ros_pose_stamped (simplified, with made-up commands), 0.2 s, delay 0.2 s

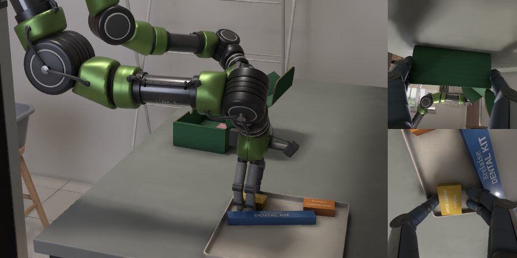R 586 -169 22, 0 0 -100, -12 -99 0, 46, tips 0 -31 145, 12 32 146, -12 32 146. L 457 288 40, -9 -83 -56, 99 -11 0, 126, tips 0 75 145, 12 -71 147, -12 -75 145. Base. Camera 721 -1247 558, -21 91 -35, 97 23 2
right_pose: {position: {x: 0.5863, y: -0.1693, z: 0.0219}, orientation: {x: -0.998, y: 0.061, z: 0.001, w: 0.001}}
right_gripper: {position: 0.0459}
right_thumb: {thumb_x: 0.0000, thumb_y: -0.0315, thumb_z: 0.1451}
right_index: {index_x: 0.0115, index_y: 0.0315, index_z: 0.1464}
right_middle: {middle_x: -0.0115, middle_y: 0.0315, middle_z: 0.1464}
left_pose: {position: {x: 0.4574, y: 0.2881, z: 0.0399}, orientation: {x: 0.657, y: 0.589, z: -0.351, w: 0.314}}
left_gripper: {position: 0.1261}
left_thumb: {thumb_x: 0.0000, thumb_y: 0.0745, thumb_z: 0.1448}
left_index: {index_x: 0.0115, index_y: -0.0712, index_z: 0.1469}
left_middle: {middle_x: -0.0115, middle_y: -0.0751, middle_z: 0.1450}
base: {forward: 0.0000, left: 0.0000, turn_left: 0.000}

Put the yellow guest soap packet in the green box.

right_pose: {position: {x: 0.5863, y: -0.1694, z: 0.0211}, orientation: {x: -0.998, y: 0.061, z: 0.001, w: 0.000}}
right_gripper: {position: 0.0302}
right_thumb: {thumb_x: 0.0000, thumb_y: -0.0241, thumb_z: 0.1452}
right_index: {index_x: 0.0115, index_y: 0.0223, index_z: 0.1464}
right_middle: {middle_x: -0.0115, middle_y: 0.0223, middle_z: 0.1464}
left_pose: {position: {x: 0.4575, y: 0.2882, z: 0.0397}, orientation: {x: 0.657, y: 0.588, z: -0.350, w: 0.314}}
left_gripper: {position: 0.1159}
left_thumb: {thumb_x: 0.0000, thumb_y: 0.0622, thumb_z: 0.1483}
left_index: {index_x: 0.0115, index_y: -0.0590, index_z: 0.1502}
left_middle: {middle_x: -0.0115, middle_y: -0.0689, middle_z: 0.1473}
